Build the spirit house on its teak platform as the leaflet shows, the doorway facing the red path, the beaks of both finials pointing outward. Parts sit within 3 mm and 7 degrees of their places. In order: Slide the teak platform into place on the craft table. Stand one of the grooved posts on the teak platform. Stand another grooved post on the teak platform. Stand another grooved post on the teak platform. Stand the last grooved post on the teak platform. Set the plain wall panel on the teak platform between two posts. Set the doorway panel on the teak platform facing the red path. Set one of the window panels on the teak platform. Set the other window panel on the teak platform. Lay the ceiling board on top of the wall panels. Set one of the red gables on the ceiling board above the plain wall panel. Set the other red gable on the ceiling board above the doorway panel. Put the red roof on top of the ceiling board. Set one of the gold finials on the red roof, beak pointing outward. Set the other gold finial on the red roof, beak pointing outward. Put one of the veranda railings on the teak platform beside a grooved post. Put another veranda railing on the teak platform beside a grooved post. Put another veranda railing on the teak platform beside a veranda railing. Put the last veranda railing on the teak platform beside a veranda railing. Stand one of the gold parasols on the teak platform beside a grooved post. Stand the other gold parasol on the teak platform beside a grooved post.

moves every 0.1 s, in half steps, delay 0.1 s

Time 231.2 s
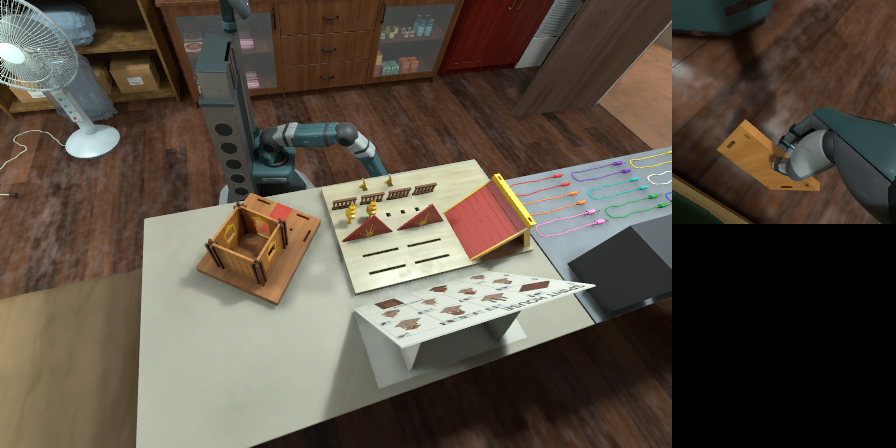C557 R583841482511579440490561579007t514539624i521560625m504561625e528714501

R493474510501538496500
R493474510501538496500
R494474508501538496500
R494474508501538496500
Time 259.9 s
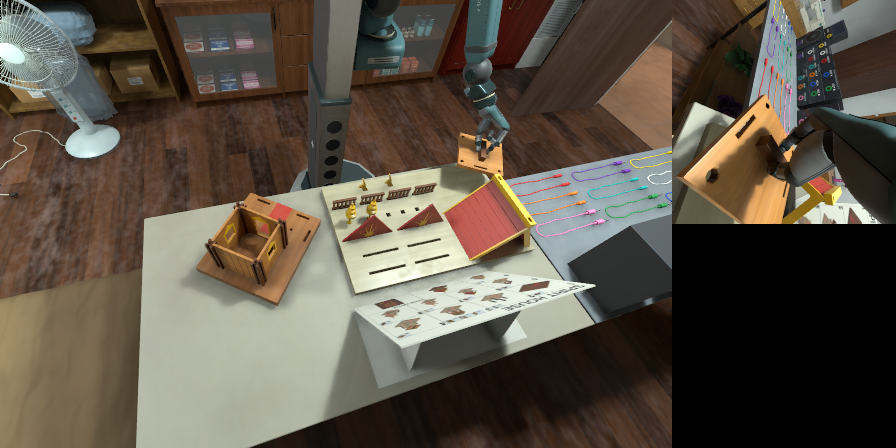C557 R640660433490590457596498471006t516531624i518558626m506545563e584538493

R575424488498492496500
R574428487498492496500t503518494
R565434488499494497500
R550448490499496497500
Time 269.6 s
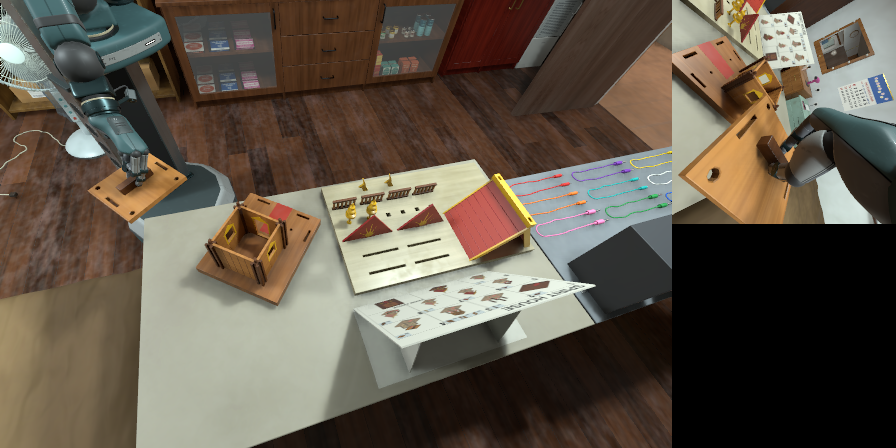C557 R404643364483592463583493444006t515531624i516558626m506545563e354535452

R598500464501490498500
R599498463499492497500t503518494
R599498463499492497500
R598500464499492497500
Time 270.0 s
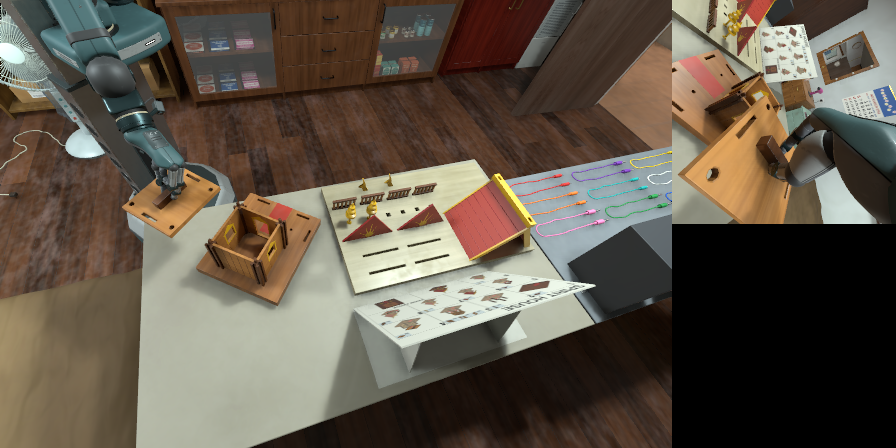C557 R425643355487592464586493450006t515531624i516558626m506545563e364545445

R596500463499492497500
R596498463501494498500
R596498463501494498500
R586500468499494497500
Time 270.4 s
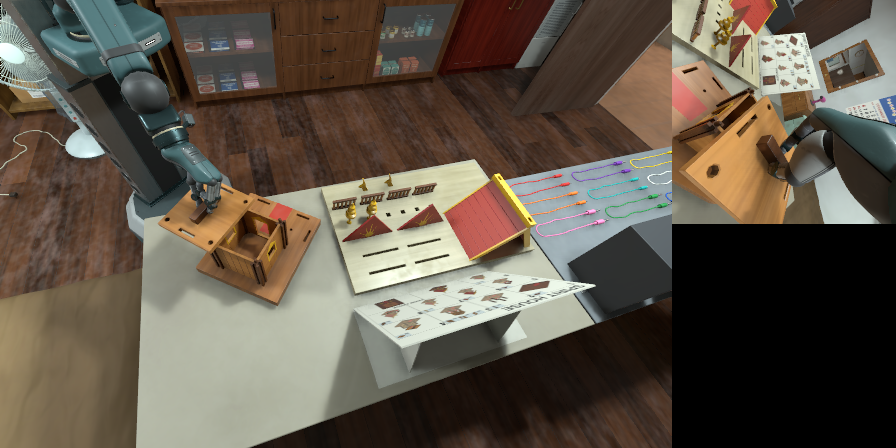C557 R446643347489593464589493455006t515531624i516558626m506545563e374560439

R568502473
R543508483499498497500
R522516493
R508512498
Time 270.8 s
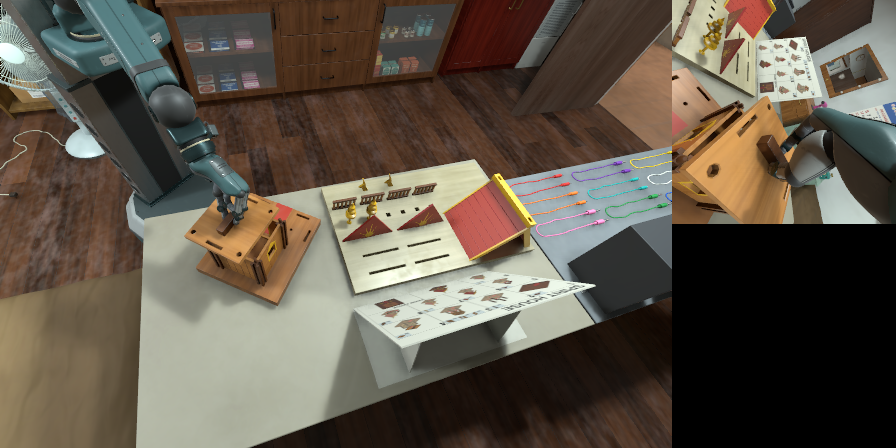C557 R457646343491593464590492456006t515531624i516558626m506545563e379572436

R503504499
hold
hold
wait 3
R497498501
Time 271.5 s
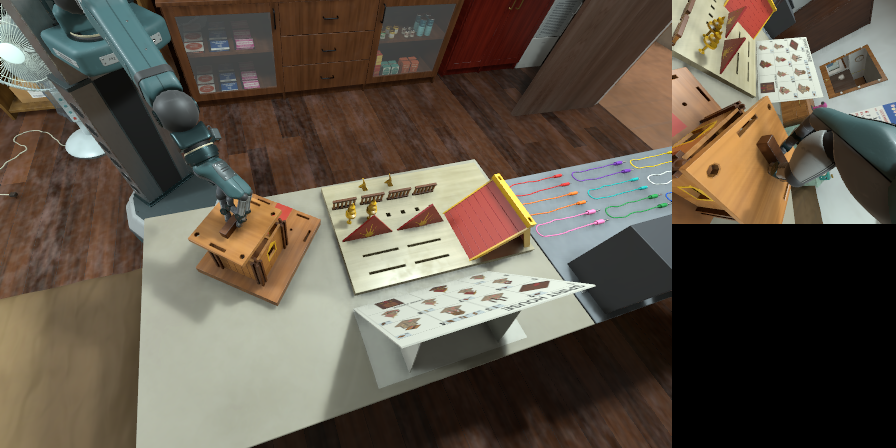C557 R457646343491593464590491456006t515531624i516558626m506545563e380572436

hold
hold
hold
R513510509498492506500
R524520518496486509500
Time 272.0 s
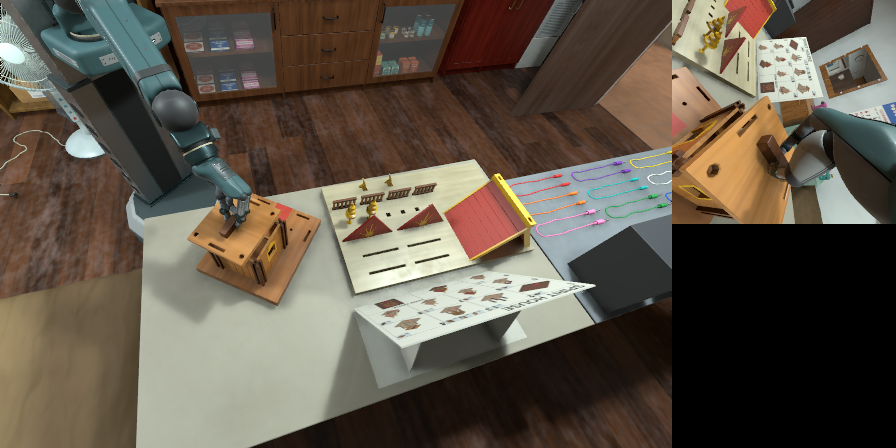C557 R458647344490592463591493458006t515531624i516558626m506545563e380573436

R519524515497488508500
R509520508
R503514502
R502504501
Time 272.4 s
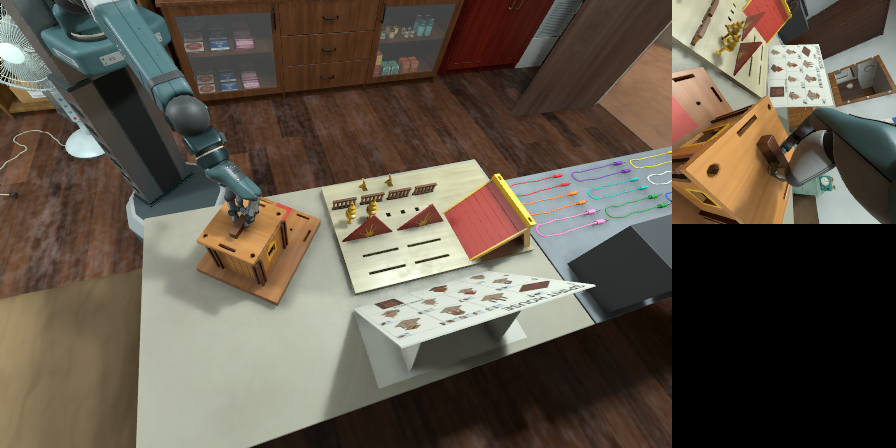C557 R460652346489592461593496463006t515531624i516558626m506545563e382576436

hold
hold
R500498500
hold
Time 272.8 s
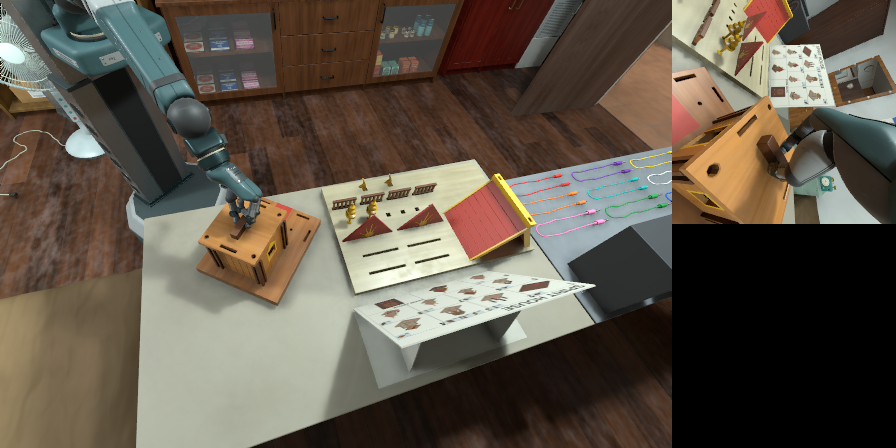C557 R461652346489592461593496463006t515531624i516558626m506545563e382576436

hold
hold
R500504500499498502500
R500508500
R501510503
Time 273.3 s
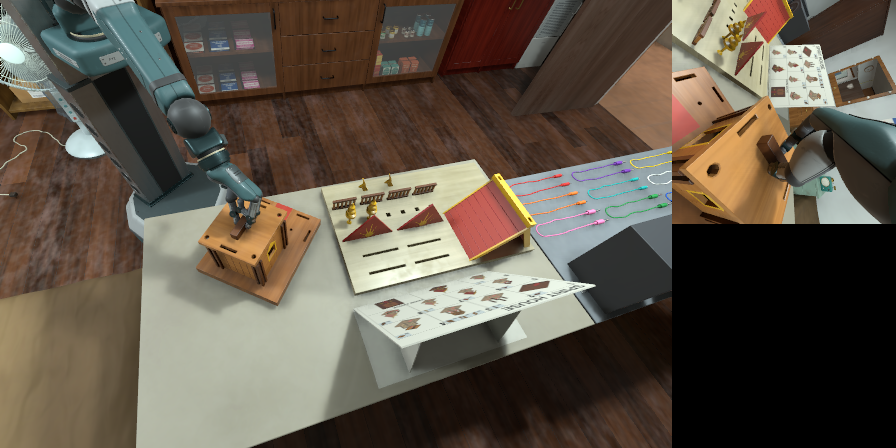C557 R461653346489591461593496464006t515531624i516558626m506545563e382577436

R501510503
R499514502
R500516500
R500510500
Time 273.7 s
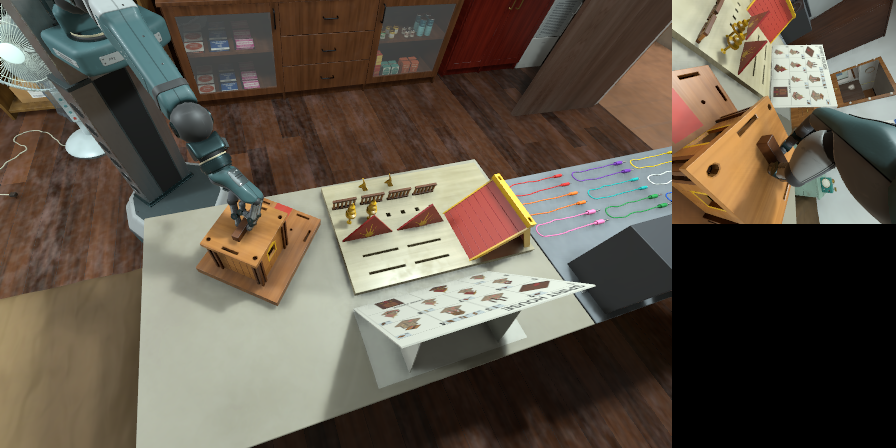C557 R461656346489591461593496464006t516531624i516558626m506545563e383579435

R500502500498500499500
hold
hold
hold
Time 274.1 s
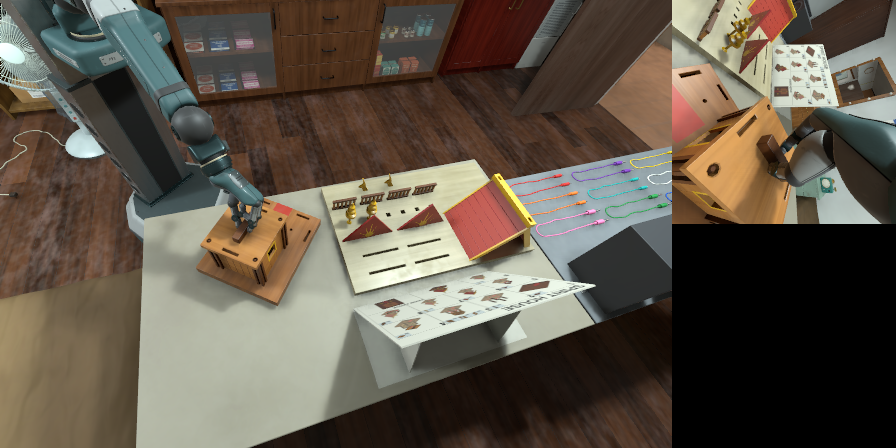C557 R461657346489591460593495464006t515531624i516558626m506545563e383578435

R500502500t501509498i501491497
Rt500499500i500499500
Rt500498500i500502500
Rt500496500i499504500
Rt500490500i499513499m500500502
Rt500489500i499513499m500499505
Rt501489500i500508499m500499504
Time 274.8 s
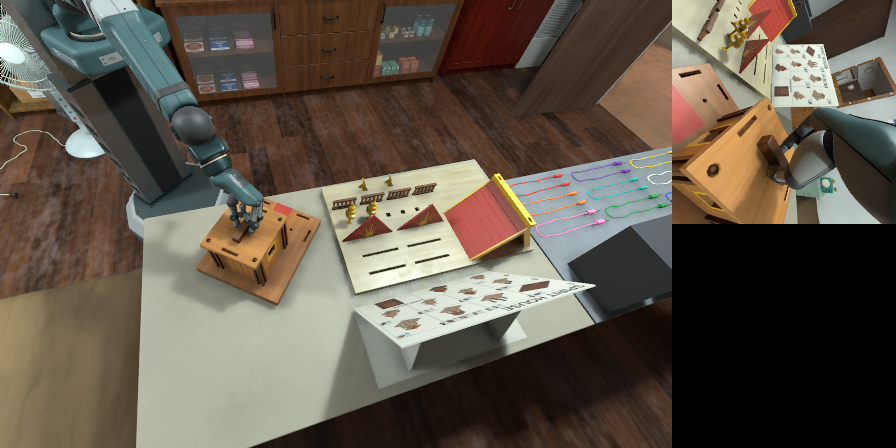C557 R461657346489591460593495464021t514522624i515571625m506544566e383579435

Ri500502500m500499507
R500492500t501494500i500499500m500500506
R500474500m500500506
R490460501502504497500t500503500m500500502
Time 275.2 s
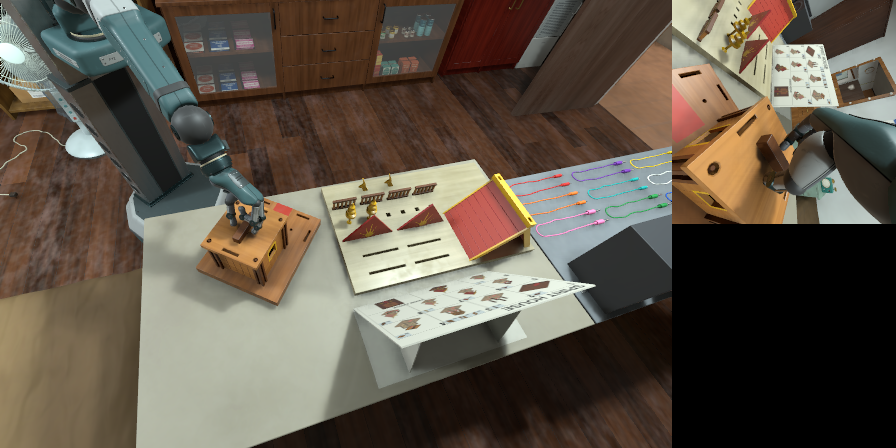C557 R461654346489591460593495464027t515516624i515571625m506543572e382577436

R471460500506512494500t500507500m500500502
R452472497511520491500i500499500
R438488495515526488500t500505500
R428500496516530487500
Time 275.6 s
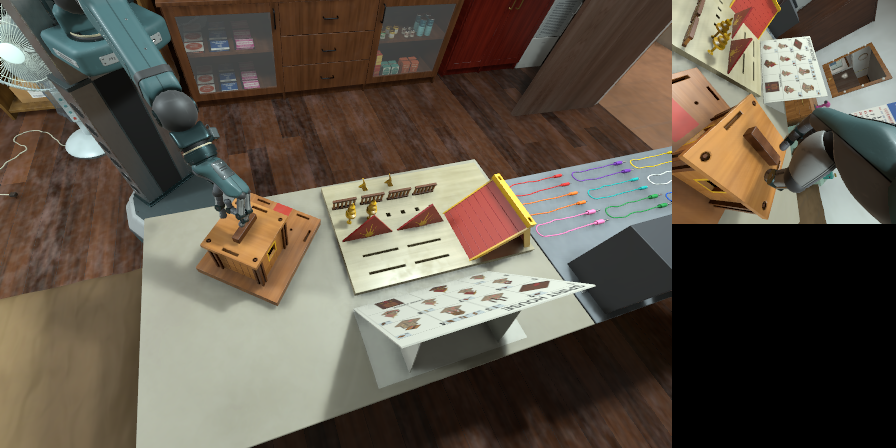C557 R451649346490594469587493451020t515522624i515571625m506543574e377567437

R426506496516532487500
R424506495514532486500
R425506493514532486500
R425506493514532486500
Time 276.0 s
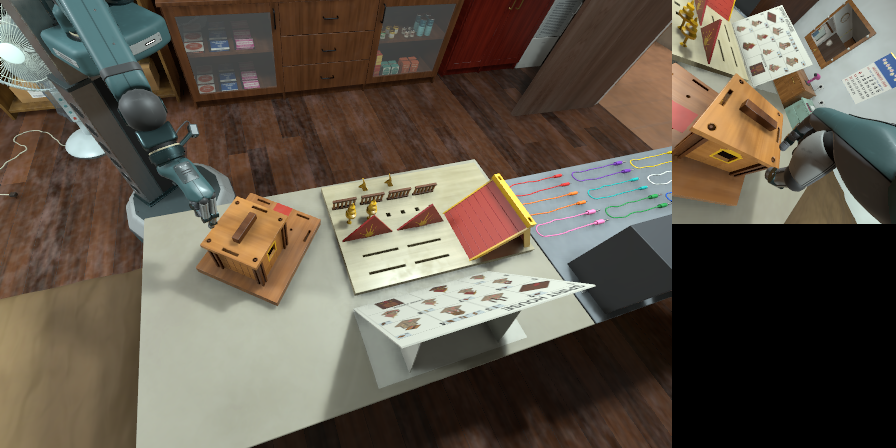C557 R433650345496598483569490428019t515523624i515571625m506543574e370559436

R425506493514532486500
R427506495513532487500
R426506496513532487500
R426508496512532486500
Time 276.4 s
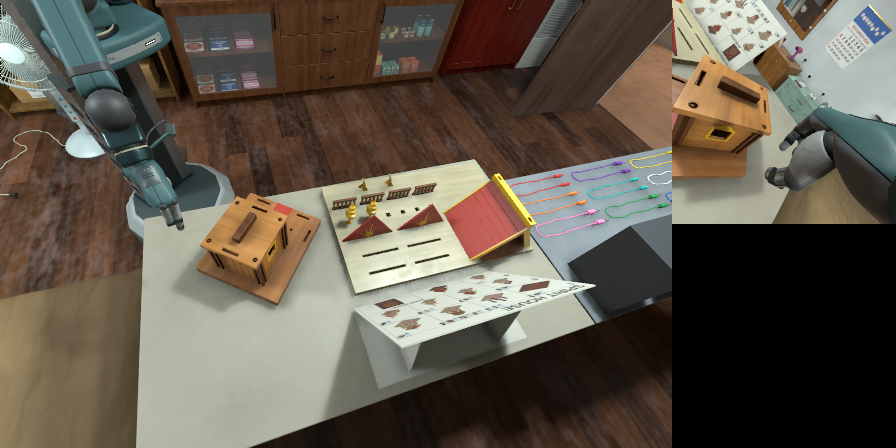C557 R418652345505600493548491413019t515523624i515571625m506543574e363554436

R427506495512532486500
R427506495512534486500
R426506496510534485500
R427508497510532485500
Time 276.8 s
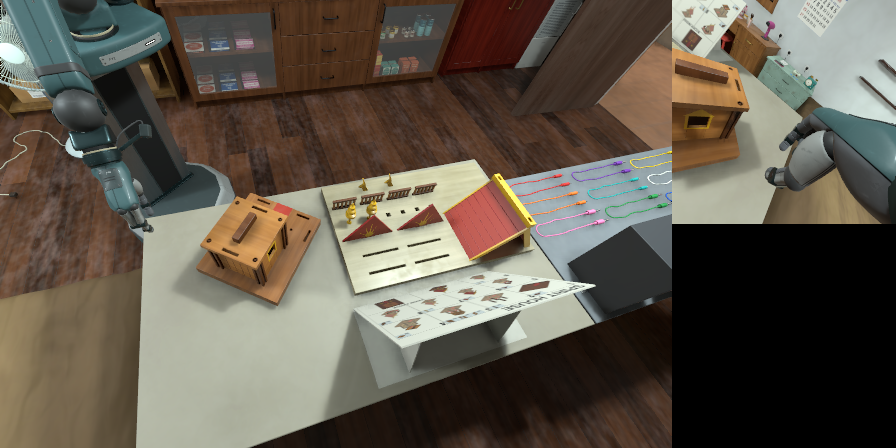C557 R404653345514599498527494404019t515523624i515571625m506543574e356550436

R427508497510532485500
R433508496509530487500
R443504496508526488500
R461502498506518492500
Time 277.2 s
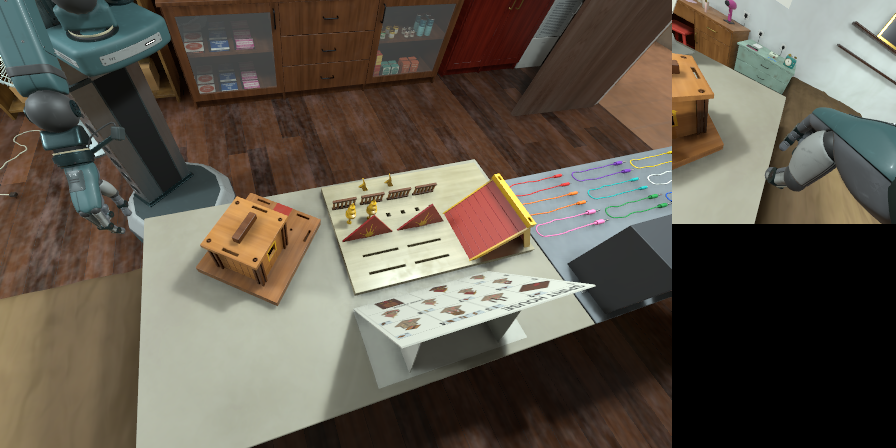C557 R390654344525597500502500400019t515523624i515571625m506543574e350547436

R481502499
hold
hold
B500500501
B498500507
